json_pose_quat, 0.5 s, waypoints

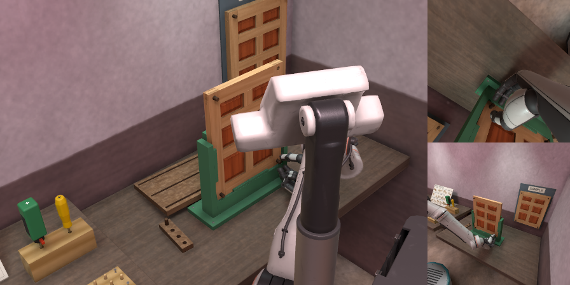R 405 -678 97, 97 -26 -5, -5 2 -100, 26, tips 21 45 177, 34 93 179, 9 92 179, -14 57 93, -31 55 84. Base. Camera -239 603 1133, 49 -67 -55, -83 -56 -5
{"arm": {"position": [0.405, -0.678, 0.097], "rotation": [0.420, -0.442, 0.575, -0.545], "gripper": 0.026, "thumb": [0.021, 0.045, 0.177], "index": [0.034, 0.093, 0.179], "middle": [0.009, 0.092, 0.179], "ring": [-0.014, 0.057, 0.093], "little": [-0.031, 0.055, 0.084]}, "base": [0.000, 0.000, 0.000]}

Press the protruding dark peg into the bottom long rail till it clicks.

{"arm": {"position": [0.426, -0.675, 0.108], "rotation": [0.414, -0.451, 0.582, -0.535], "gripper": 0.022, "index": [0.034, 0.089, 0.178], "middle": [0.009, 0.088, 0.178], "little": [-0.030, 0.055, 0.084]}, "base": [0.000, 0.000, -0.001]}
